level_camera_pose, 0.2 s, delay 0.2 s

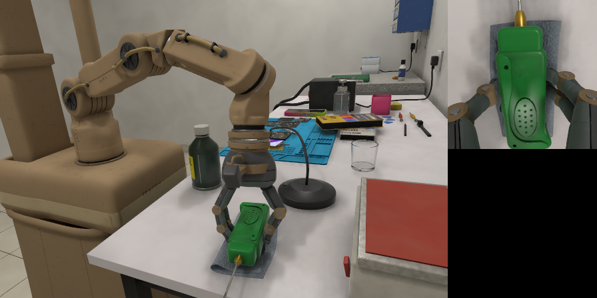R 17 260 379, -7 98 -20, -96 -1 29, 38, tips 0 -26 122, 10 26 123, -10 26 123. Camera 286, -2 32 95, 100 8 0
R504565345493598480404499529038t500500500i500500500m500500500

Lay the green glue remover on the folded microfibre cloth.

R504567345493598480404499529023t500521493i500483495m500483495
